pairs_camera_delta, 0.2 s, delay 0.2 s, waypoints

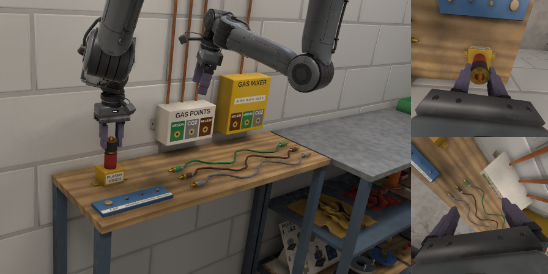R -18 -170 1418, -26 86 43, -17 -48 86, 94. L -283 18 1314, -11 93 35, -84 11 -54, 37. Base. Camera 636, 11 -93 -35

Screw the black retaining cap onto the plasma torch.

R: position x=+0 y=-1 z=+1 | L: position x=+0 y=+1 z=+2 rotation rx=-5.6 ry=+51.8 rz=+19.7 grip=-10 | base forward=+0 left=+0 turn_left=+0.0
